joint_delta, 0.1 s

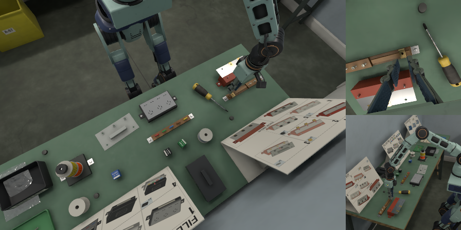R joints -12 56 19 88 -24 41 42, 532 238 49, 0 0 -100, 0 -100 0, 23. Torso joints 373. Base. Camera 681 -218 701, -26 21 -94, 52 85 5

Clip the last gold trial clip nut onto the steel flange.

R500501499501499497501500 B500500500
